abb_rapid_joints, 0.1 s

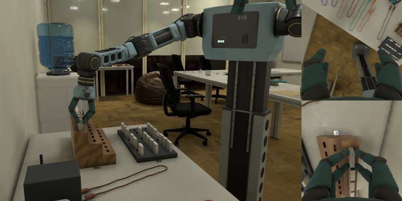R joints 62 34 -61 45 59 -75 38, 627 -373 188, 15 -8 -99, 85 -50 17, 9, tips 19 -12 131, 19 13 131, -19 13 131, -19 -12 131. L joints 138 37 -122 78 -54 98 -56, 503 233 562, 0 0 -100, 0 -100 0, 112, tips 19 66 131, 19 -66 131, -19 -66 131, -19 66 131. Torso joints 821. Base. Camera 1219 461 468, -76 -62 -20, -64 77 1
T_ROB_R: MoveAbsJ [62.1,33.5,-60.6,44.9,58.9,-74.6,38.5], vmax, fine, tool0;
T_ROB_R: g_MoveTo 8.6;
T_ROB_R: Set_thumb [18.7,-11.5,131.3];
T_ROB_R: Set_index [18.6,13.3,131.1];
T_ROB_R: Set_middle [-18.6,12.6,130.7];
T_ROB_R: Set_ring [-18.6,-12.4,131.2];
T_ROB_L: MoveAbsJ [138.1,36.5,-122.0,78.5,-54.0,98.1,-56.3], vmax, fine, tool0;
T_ROB_L: g_MoveTo 111.7;
T_ROB_L: Set_thumb [18.6,66.1,131.0];
T_ROB_L: Set_index [18.6,-66.1,131.0];
T_ROB_L: Set_middle [-18.6,-66.1,131.0];
T_ROB_L: Set_ring [-18.6,66.1,131.0];
Set_torso [821.4];
Set_base [0.0,0.0,0.0];

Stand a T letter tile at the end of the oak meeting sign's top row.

T_ROB_R: MoveAbsJ [62.5,34.5,-60.3,47.1,58.9,-76.2,39.3], vmax, fine, tool0;
T_ROB_R: g_MoveTo 16.8;
T_ROB_R: Set_thumb [18.7,-16.5,131.3];
T_ROB_R: Set_index [18.6,18.3,131.1];
T_ROB_R: Set_middle [-18.6,17.6,130.7];
T_ROB_R: Set_ring [-18.6,-17.4,131.2];
Set_base [0.1,0.0,0.0];
